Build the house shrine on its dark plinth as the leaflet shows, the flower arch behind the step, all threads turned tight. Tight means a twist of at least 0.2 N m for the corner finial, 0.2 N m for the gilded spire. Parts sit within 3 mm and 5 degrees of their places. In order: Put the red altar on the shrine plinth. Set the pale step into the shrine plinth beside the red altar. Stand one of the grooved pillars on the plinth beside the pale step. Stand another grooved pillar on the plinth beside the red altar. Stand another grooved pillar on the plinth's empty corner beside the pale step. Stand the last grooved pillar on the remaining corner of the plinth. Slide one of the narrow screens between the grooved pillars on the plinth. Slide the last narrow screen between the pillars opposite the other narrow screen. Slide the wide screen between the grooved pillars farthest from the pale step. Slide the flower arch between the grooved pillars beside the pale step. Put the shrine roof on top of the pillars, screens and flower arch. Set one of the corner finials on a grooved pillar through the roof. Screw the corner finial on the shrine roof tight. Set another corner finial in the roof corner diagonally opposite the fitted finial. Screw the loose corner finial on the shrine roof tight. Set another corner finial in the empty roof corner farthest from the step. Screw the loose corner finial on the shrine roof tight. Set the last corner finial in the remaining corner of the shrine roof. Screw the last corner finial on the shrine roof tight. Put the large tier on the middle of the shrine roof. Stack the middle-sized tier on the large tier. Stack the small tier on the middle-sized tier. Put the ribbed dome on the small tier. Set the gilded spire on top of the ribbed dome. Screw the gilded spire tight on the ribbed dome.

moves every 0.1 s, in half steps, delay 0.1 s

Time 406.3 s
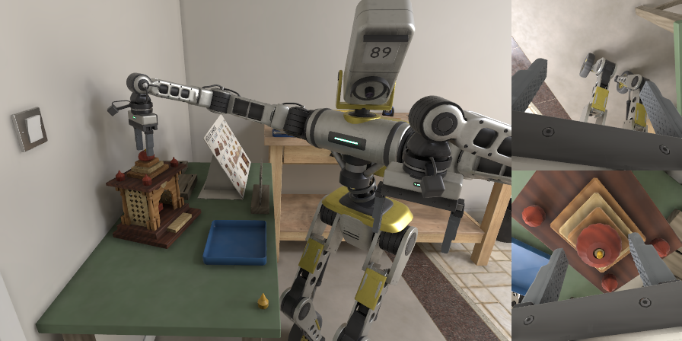C523 R411581495495600496432500574067e467550538 L569581368500600500416500554102e637551367

R570476430502482500479
R580510418502478498500
R584532416502480498500e497504492
R582546418500480498500e496504490
R580554420500480498500
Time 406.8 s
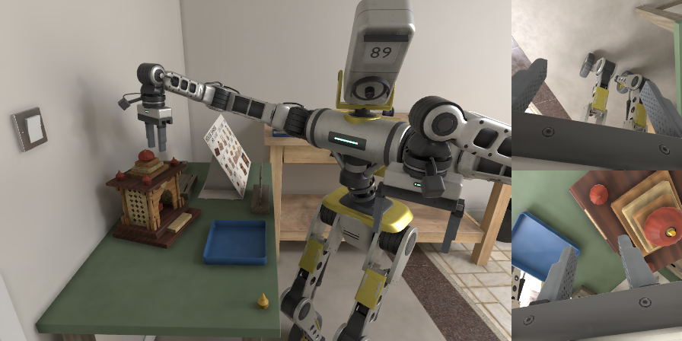C523 R427579478496600497423499563046e467549536 L569581368500600500416500554102e637551367

R579560422502480498500
R579562422502482498500
R579560422500482498500
R577558423500480498500
R577558423500480498500e491506445
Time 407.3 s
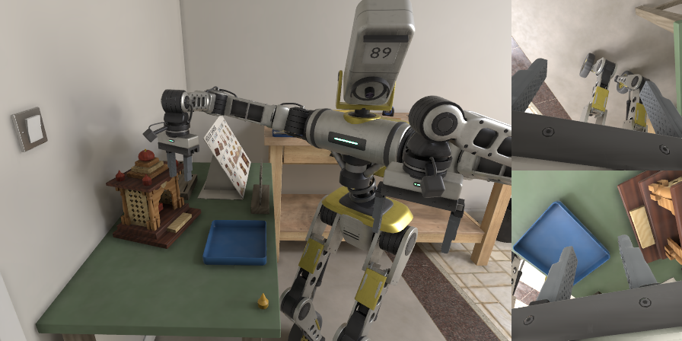C523 R451595455498600497412499547046e464552525 L569581368500600500416500554102e637551367

R577558423500480498500e493504434
R577558423500482500500e496508428
R577558425502482500500e501512417
R577558425502480498500
R577556423500480498500
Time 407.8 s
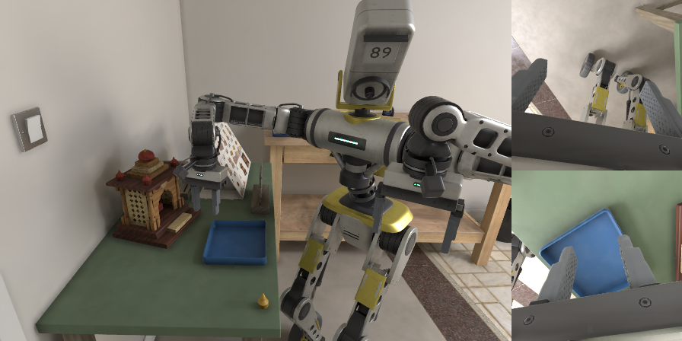C523 R471611434499600499405499530046e464555505 L569581368500600500416500554102e637551367

R577556423500482500500
R577556423500482500500
R575558423500482500500
R575558425500482500500
R573554427500482500500
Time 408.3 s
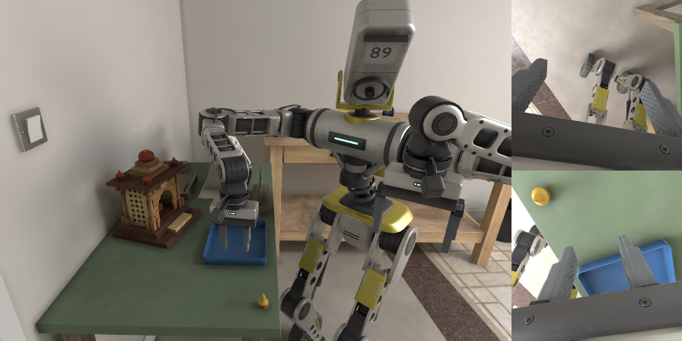C523 R490625416500600499401500515046e469561484 L569581368500600500416500554102e637551367

R566548435500482500500
R549536452500486500500
R529522469
R512510486498498500500
hold
